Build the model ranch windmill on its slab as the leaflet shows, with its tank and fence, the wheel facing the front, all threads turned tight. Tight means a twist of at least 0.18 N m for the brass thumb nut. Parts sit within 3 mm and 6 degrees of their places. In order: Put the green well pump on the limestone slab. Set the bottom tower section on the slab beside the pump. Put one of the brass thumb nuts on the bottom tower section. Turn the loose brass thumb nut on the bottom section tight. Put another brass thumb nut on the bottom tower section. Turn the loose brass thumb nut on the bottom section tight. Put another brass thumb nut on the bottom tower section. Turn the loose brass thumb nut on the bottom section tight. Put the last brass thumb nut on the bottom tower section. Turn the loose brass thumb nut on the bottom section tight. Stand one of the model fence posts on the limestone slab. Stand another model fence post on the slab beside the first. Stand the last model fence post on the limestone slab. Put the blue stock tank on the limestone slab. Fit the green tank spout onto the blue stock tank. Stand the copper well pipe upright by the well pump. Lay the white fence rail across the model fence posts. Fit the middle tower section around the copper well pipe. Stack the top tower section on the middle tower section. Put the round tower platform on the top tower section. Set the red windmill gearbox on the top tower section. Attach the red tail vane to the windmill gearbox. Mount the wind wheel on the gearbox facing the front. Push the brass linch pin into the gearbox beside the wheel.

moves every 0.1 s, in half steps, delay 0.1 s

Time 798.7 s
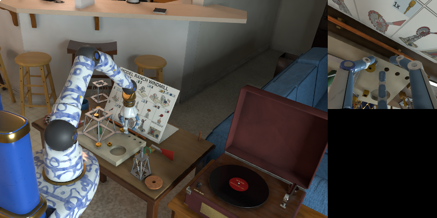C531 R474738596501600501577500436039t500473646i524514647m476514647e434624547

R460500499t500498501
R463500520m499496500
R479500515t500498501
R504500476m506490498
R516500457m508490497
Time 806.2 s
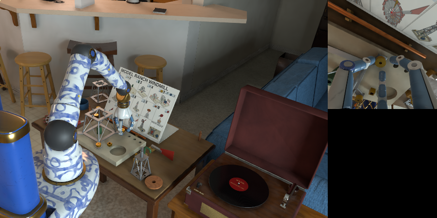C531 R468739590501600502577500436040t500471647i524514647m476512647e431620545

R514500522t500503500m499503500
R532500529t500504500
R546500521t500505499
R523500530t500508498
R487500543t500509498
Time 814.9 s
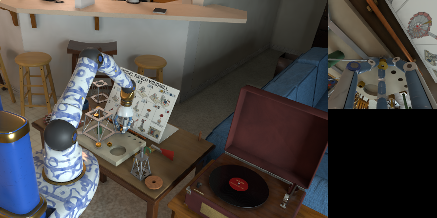C531 R467739593491599492596506471018t500483646i515510646m485506646e438625547

R500498500501528502500m531491479
R502498499501536502500t500522487i471480479m532489478
R503498501498540501500t500524486i469481477m533487476
R503498501498540501500i467482477m531486477
R504500502500538500500i466484476m529485477
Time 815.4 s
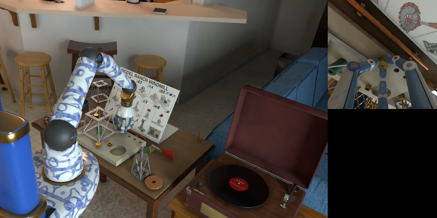C531 R466739593489599495584507446018t500483646i519506646m489510646e437625547

R504500502500540500500i464486477
R503500501500540500500m527482478
R502498499501538502500i464489476m527480477
R503498498501538502500
R503498498498540501500i463492477m525476477
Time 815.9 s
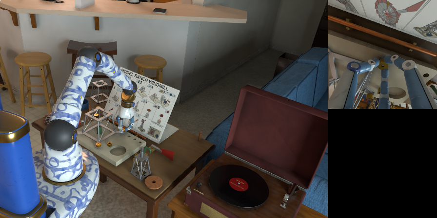C531 R466739594487599500560508420018t500484646i518502646m491514645e436624547

R503498498498540501500i463494477m524475477
R502498496500540500500t501523486i462496477m523473477
R502498496500540500500i462498477m522472477
R502498496500540500500t501523486i462499477m522471477
R502498496500538500500t501523486i461500477m521470477
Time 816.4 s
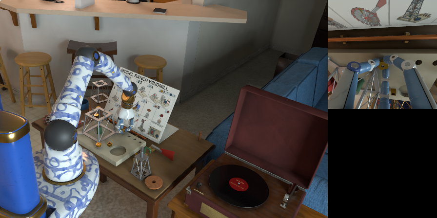C531 R467739594487599505527508404018t500484646i518500645m491515645e433623547

R502498496500528500500
R502498496500518500500t501523485i460502477m520468476
R500500500500498500500t501523486i460503477m520467476
Rt501524486i460504477m520466476
Rt502523486i460504477m520465475
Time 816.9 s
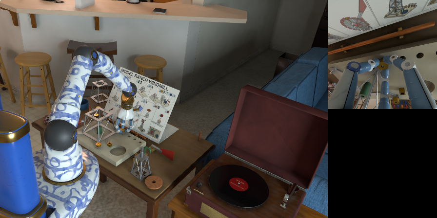C531 R467739594488599507515508401018t500484645i517502645m490514645e433623547

Rt502523486i460504477m520465475
Rt502523486i460505477m520464475
R499498498t501519489i465499480m522471477
Rt501508497i486500495m510489494
Rt500499500i501500500m501501500
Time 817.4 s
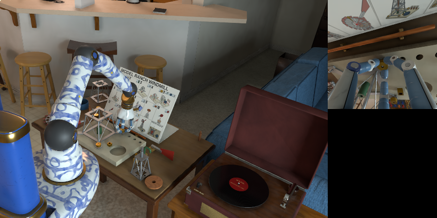C531 R467739594488599506515508402018t500484645i517502645m489514646e433623547

Rt500499500m499501500
Rt500499500i501501500
Rt500498500i500502500m498500500
Rt500495500i504505500m494501500
Rt500493500i505507500m491500500
Rt500496500i503511500m492498500
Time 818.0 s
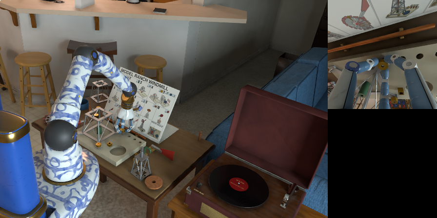C531 R467739594488599507514508401027t500479646i521504646m485516646e433623547

Rt500498500i500507500
Rm498498501
Ri499501501
R500496500
R502480499m500499500
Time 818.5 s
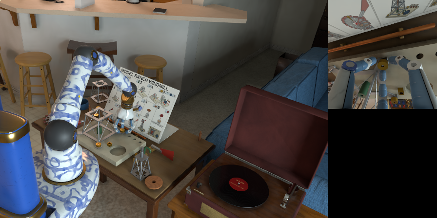C531 R467739594488599507514508401034t500476646i522512646m479514647e433623547

R505458497
R503442498
R501438494
R494450483
R489466467
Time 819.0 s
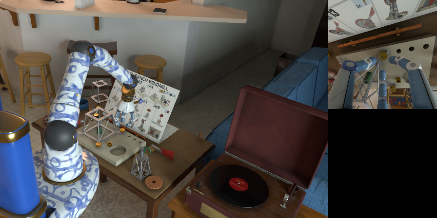C531 R467726592488599507514509401034t500475646i522512647m479513647e430615540

R483484454
R480496449
R483500454
R488500465
R493500481
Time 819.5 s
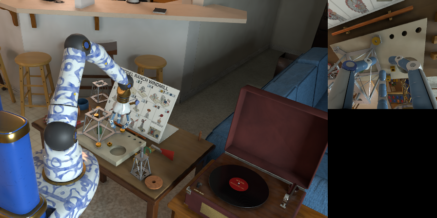C531 R462724580488599507514509401034t500475646i522512647m479513647e428607533

hold
hold
hold
hold
B504500500
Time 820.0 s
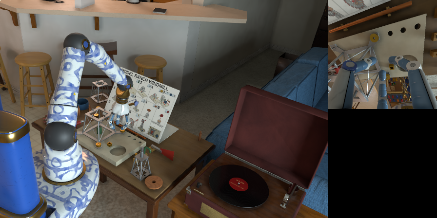C531 R462724579488599507514508401034t500475646i522512647m479513647e428607533

B512500500
B521500500
B529501500
B534501500
B537500500
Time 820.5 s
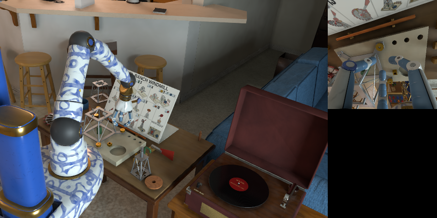C531 R466724589488599507514509401034t500475646i522512647m479513647e431607541

B537500500
B535501500
B530501500
B524500500
B515500500
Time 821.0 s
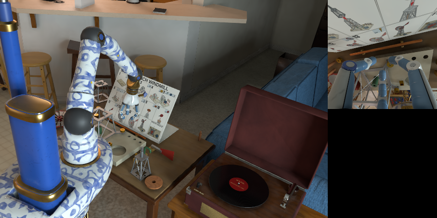C531 R472724606488599506514508401034t500475646i522512647m479513647e438607558

hold
hold
hold
hold
hold
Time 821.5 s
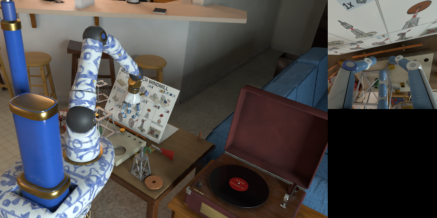C531 R473724608488599507514508401034t500475646i522512647m479513647e439607562

hold
R482494513500490500500t500497501i501501500m498501500
R461488529501476497500
R440484544502462496500t500498500
R429482556502452496500
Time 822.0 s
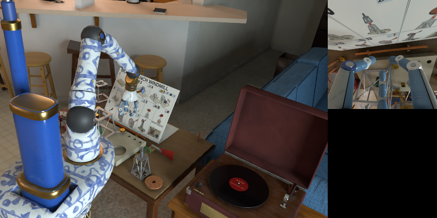C531 R466722613488599505530509405038t500473647i523513647m477514647e436607562

R420482561501444494500
R412484564501438494500
R408488564503434493500
R408492564504434495500
R407500570504436495500
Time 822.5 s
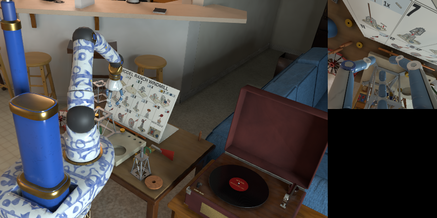C531 R443718631493600501578506437038t500473646i523513647m477514647e426612566

R409508573504438495500
R420522580504440495500
R436536582504442495500
R459552577504450495500
R476564567504460495500
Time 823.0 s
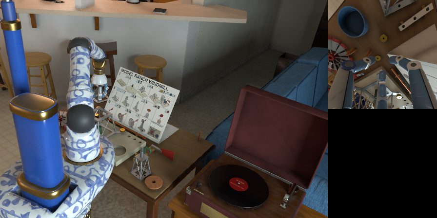C531 R424725652499600500599501487038t500473646i523513647m477514647e420630578

R491566546503470498500
R496562528503478498500
R501548513504488500500
R503536505503496501500
R503520501
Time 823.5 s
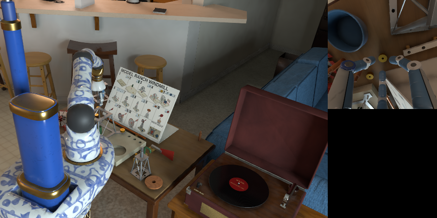C531 R423739659501600501600499505038t500473646i523513647m477514647e421644585

hold
hold
hold
hold
hold
R500504500500488500500
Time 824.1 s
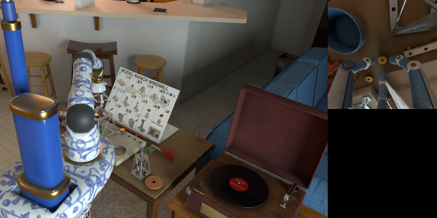C531 R423740659501600502600499505038t500473646i523513647m477514647e421645585

R500510500500476500500
R501514502500472500500
R501516502500474500500
R500522500500482500500
R500522500500490500500
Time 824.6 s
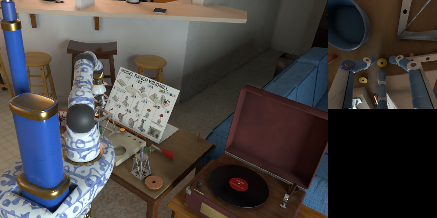C531 R423745660501600501597499526038t500473646i523513647m477514647e422647586

R500514500
hold
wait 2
Rt500504500i495497500m504497500
hold
Rt500504500i495497500m505497500
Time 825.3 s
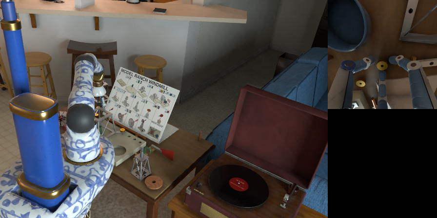C531 R423746660501600501596499528034t500475646i521512647m478513647e422649586

Rt500504501i495497500m505497500
Rt500504501i495497500m505497500
Rt500505500i495497500m505497500
Rt500506499m501500499
Rt500504498i495497497m505498497
